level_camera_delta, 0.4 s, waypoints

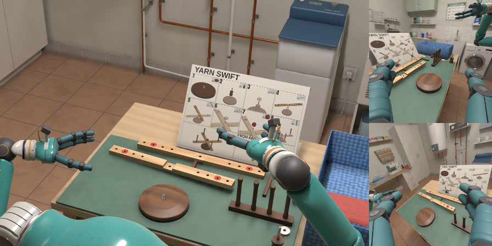R 167 807 1133, -34 19 92, 93 20 30, 108, tips 0 -63 146, 12 62 147, -12 62 147. L -257 994 1287, 99 7 10, 10 0 -100, 126, tips 0 75 145, 12 -74 147, -12 -74 147. Base. Camera 1225, 1 57 82, 100 -2 0

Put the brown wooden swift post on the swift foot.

R524556496481490463473t500511500i500482500m500482500 B500500500
